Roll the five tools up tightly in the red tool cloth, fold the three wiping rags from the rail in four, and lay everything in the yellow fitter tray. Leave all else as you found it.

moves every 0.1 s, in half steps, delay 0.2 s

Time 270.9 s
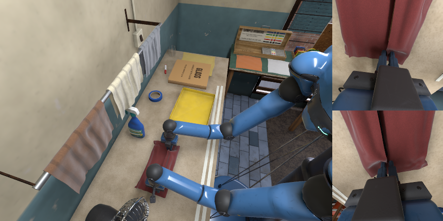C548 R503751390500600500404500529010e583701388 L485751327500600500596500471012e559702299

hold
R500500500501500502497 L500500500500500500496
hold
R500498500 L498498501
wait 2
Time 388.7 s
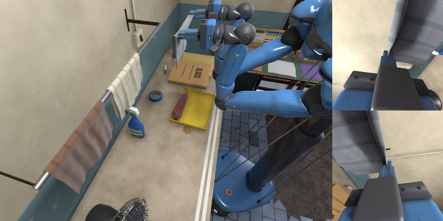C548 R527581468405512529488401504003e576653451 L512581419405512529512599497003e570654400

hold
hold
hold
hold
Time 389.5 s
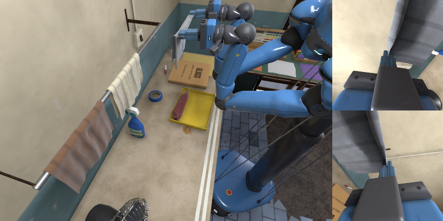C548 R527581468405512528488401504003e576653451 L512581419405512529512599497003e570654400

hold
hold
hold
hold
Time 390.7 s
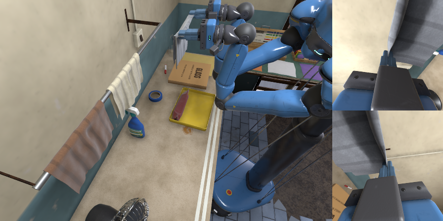C548 R527581468405513528488401504003e577653451 L512582418405513529512599497003e570654399

R492546484498494488500 L504544482496494489500
R491558480497492484500 L504558475497492484500
R490568476496492482500 L505566471496490482500
R488576470495490480500 L503574467495490480500
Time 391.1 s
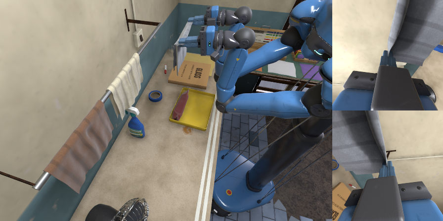C548 R525591465405522524479402505003e580658450 L513591414405521524521598495003e572659397

R485580469495490480500 L505580465497490478500
R485582469497488480500 L505582465497488478500
R484582467497488480500 L506580464495488480500
R484578467495488480500 L506576464496488482500
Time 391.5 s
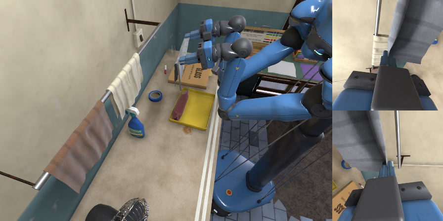C548 R522609458408536516464407505003e588667449 L514609407408536516536593495003e576667391

R484574465496488482500 L506574464496486482500
R483570464499486485500 L506572464497486484500
R482570462499484485500 L506570464499486485500
R480570460499482485500 L507570459499484485500
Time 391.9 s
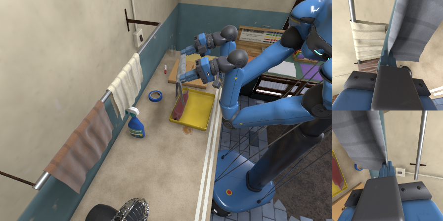C548 R518626450413549506452413503003e595673448 L515626399413548506548588496003e582675383

R475570458500482487500 L508570457499480485500
R473574452502480487500 L510572456501478485500
R472574450501478485500 L510574456502478487500
R472572448502476487500 L511574454502478487500
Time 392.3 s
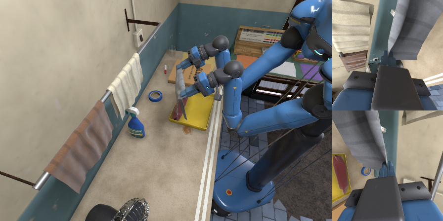C548 R513642441419558495442418495003e600677447 L517642389418558494557582504003e589682375

R471572447502476487500 L511574452504476486500
R470572445502476487500 L511572454504476486500
R468570445504476488500 L511570454504476486500
R470570445504476488500 L512570456502476489500
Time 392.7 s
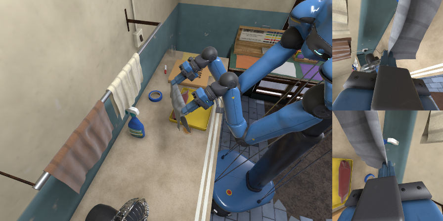C548 R506659429428566482436425483003e602679446 L519658379427566481563575517003e597688367

R473566446503476490500 L511568458502476489500
R475562447503478490500 L510564463505478490500
R478560448503478490500 L511560464505480490500
R478556448504478492500 L511558464503478490500
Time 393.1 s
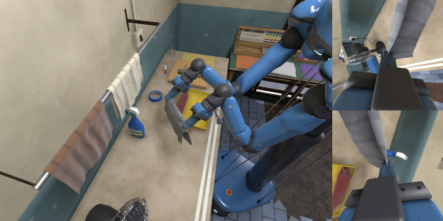C548 R500674417438573472434432469003e601677444 L521674370437572471565569531003e604691360

R477554447504478492500 L509556465504478492500
R478552442506478492500 L510554467506478492500
R478550442506476494500 L509552465506476492500
R478550442506476494500 L508550468506478492500
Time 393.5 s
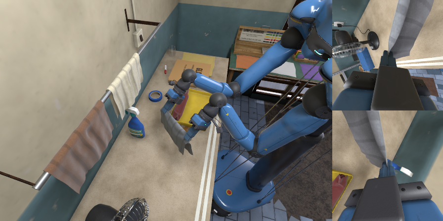C548 R495687405449578464435438456003e596674440 L523686362448577464564563544003e609692356

R480548443506478494500 L508550470506478494500
R482544449505482496500 L509546471506480494500
R485542457505484496500 L509544478504484494500
R488540470505488496500 L507542485505488496500
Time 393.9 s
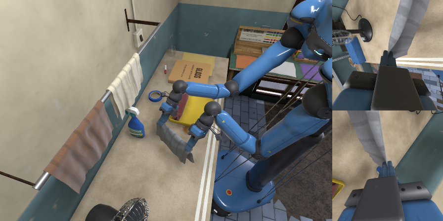C548 R490698392459582460441443443003e590667436 L525698355459582460558558557003e612693354

R493536481503492497500 L507540489505492496500
R500534494503496497500 L507534495
R503530503 L508532504501500497500
R507528508502500499500 L510530509
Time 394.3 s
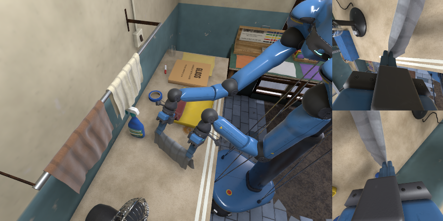C548 R488707387464584460443446437003e586662433 L526707352464584459556554562003e615693352

R511530513 L511530513502500499500
R515534518 L514532516
R518536521 L520536521
R524540526 L524540528
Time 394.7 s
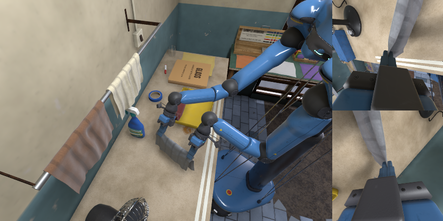C548 R491714390465585461443447437003e588665435 L529714355465585460557553563003e619694351

R530542532 L530542532
R534542537 L533542535
R537542538 L535544539
R537544538 L535544539
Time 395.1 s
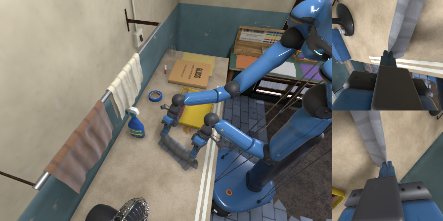C548 R497724397465585461443447437003e595673439 L535723362464584460556554563003e624694349

R535544539 L535542539
R535544539 L535544539
R535544539498500501500 L535546539500500500500
R535544539497500503500 L537544538499500503500
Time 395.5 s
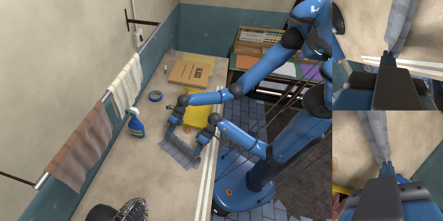C548 R505734406465585461443447437003e604680443 L543733371464584460556554563003e627694347

R535542541497500503500 L537542538497500503500
R534538537497500503500 L534538537497500503500
R531532534495500504500 L529532534497500503500
R528526531495500504500 L526526531497500503500
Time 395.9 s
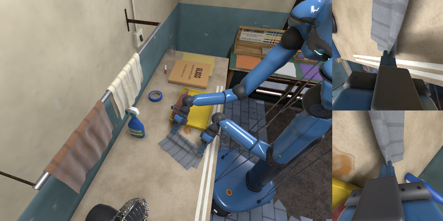C548 R512743414463583459444444438003e613685448 L551743379462582458555557561003e628694346

R524522528497500503500 L524520528497500503500
R524518526497500503500 L524518526497500503500
R521514523495500504500 L522516522497500503500
R517512517497500503500 L517512517
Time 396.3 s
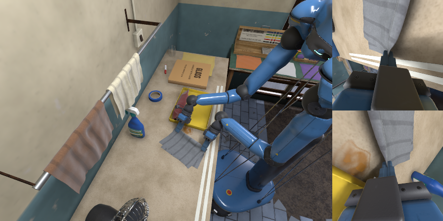C548 R518748421461581456446441440003e620688451 L556748385460580455553560560003e626694347

R511508513499500503500 L511506513498500501500
hold
R502500499
hold
